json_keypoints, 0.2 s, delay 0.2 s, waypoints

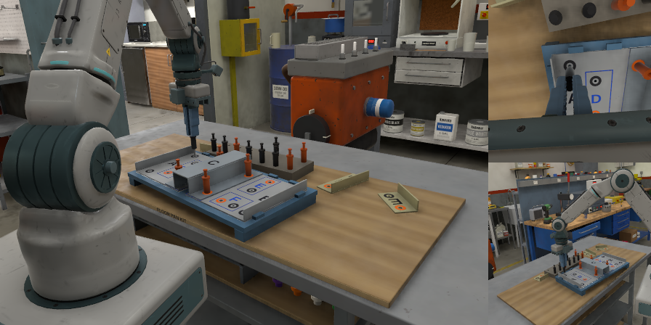R 561 150 975, -1 1 -100, -33 -94 0, 8. Camera -271 -437 1254, 83 44 -35, 45 -89 -5
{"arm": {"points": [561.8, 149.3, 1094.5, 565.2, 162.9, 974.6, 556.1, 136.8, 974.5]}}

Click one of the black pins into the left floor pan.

{"arm": {"points": [561.8, 149.8, 1088.4, 564.1, 159.4, 968.4, 557.4, 140.5, 968.5]}}
